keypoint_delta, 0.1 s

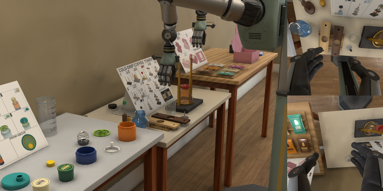R 355 401 2474, 0 100 0, -50 0 -87, 86, tips 0 -53 145, 23 51 147, 0 51 147, -23 51 147. L 125 504 1948, 0 100 -1, 51 1 86, 64, tips 0 42 145, 23 -40 147, 0 -40 147, -23 -40 147. Base. Camera 732, 0 29 96, 100 1 0

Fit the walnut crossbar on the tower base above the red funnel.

R500500500502500504498501497t500500500i500500500m500500500r500500500 L495559488501499494500500505t500500500i500500500m500500500r500500500 B500500500
